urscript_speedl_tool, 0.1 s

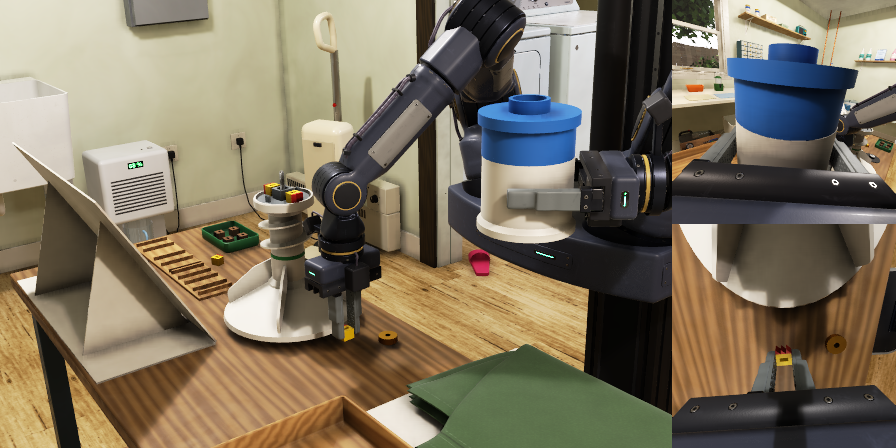R -13 562 1101, 0 100 0, 80 0 60, 19. L 188 266 851, -99 0 17, 17 0 99, 98. Base. Camera 1356, -2 34 94, 100 5 0

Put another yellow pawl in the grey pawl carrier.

speedl(in_tool([0.040, 0.006, -0.257, 0.02, 0.00, -0.99]), a=5) # right
rq_move(255) # right
speedl(in_tool([0.000, 0.000, 0.000, 0.00, 0.00, 0.00]), a=5) # left
rq_move(51) # left
set_base([0.000, 0.000, 0.00])
